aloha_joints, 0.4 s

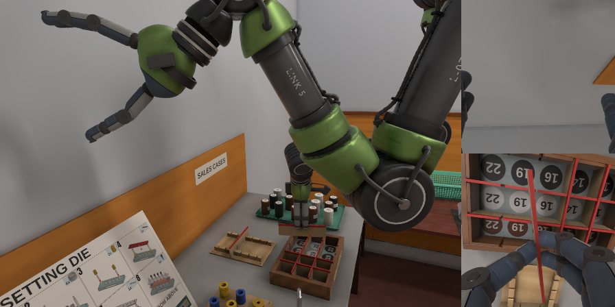R joints -30 -3 91 -34 -100 -75, 400 -90 124, -4 7 -100, -22 97 8, 0, tips 0 -8 144, 12 7 146, -12 7 146. L joints 27 14 137 0 -108 0, 559 469 600, 88 46 -13, -11 -6 -99, 126, tips 0 75 145, 12 -74 147, -12 -74 147. Torso joints 813. Base. Camera 201 748 604, 44 -86 -28, -90 -44 -6
[0.475, 0.238, 2.398, -0.006, -1.890, 0.005, 1.00, 0.000, 0.075, 0.145, 0.012, -0.074, 0.147, -0.012, -0.074, 0.147, -0.528, -0.048, 1.597, -0.586, -1.746, -1.318, 0.00, 0.000, -0.008, 0.144, 0.012, 0.007, 0.146, -0.012, 0.007, 0.146, 0.813, 0.000, 0.000, 0.000]

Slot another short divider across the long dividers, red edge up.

[0.475, 0.238, 2.396, -0.006, -1.889, 0.005, 1.00, 0.000, 0.075, 0.145, 0.012, -0.074, 0.147, -0.012, -0.074, 0.147, -0.541, -0.080, 1.571, -0.514, -1.832, -1.078, 0.00, 0.000, 0.006, 0.138, 0.012, -0.004, 0.141, -0.012, -0.004, 0.141, 0.813, 0.000, 0.000, 0.000]
